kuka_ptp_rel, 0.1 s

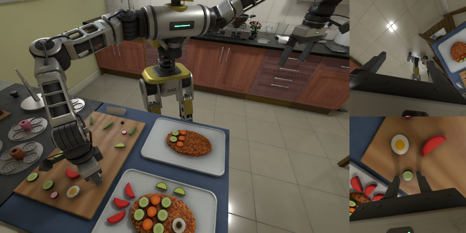R joints 71 68 -91 75 -92 70 -99, 443 -474 836, 0 0 -100, -96 -29 0, 44. L joints -32 132 35 95 124 -83 27, 439 321 1122, 0 0 -100, 0 -100 0, 110. Torso joints 433. Base. Camera 776 -356 1357, -65 34 -68, 42 90 5

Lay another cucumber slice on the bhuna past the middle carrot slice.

R: PTP_REL {A1 -0.25, A2 -0.27, A3 -0.03, A4 -0.46, A5 0.06, A6 -0.27, A7 -0.19}
L: PTP_REL {A1 -0.08, A2 0.08, A3 0.03, A4 -0.07, A5 0.03, A6 0.01, A7 -0.01}
